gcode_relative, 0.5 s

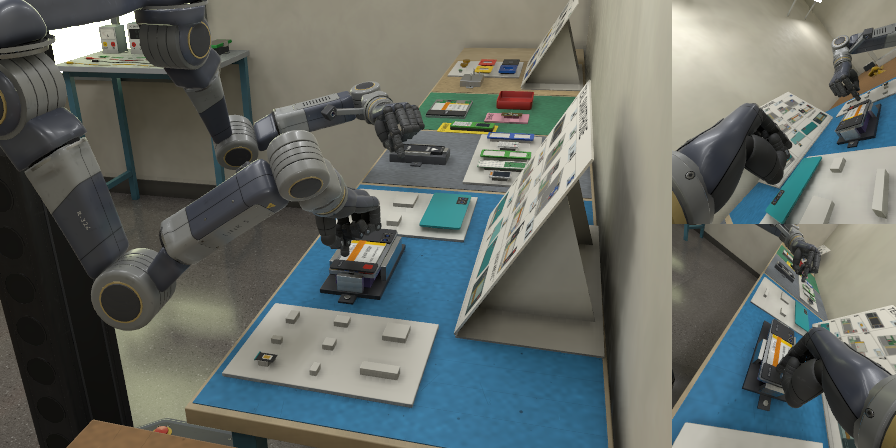R 461 -17 65, 4 17 -99, 15 97 17, 0, tips 21 45 80, 17 48 125, 6 43 75, -10 40 66, -22 39 60. L 477 305 119, 44 -63 -64, -36 53 -77, 0, tips 21 -44 80, 17 -48 124, 6 -43 74, -10 -40 66, -22 -39 60. Base. Camera 749 -922 528, -29 87 -40, 95 30 -4

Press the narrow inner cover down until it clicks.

T1 G91 G1 X12.9 Y-3.3 Z-9.4 A9.5 B3.9 C-16.9 S0.0
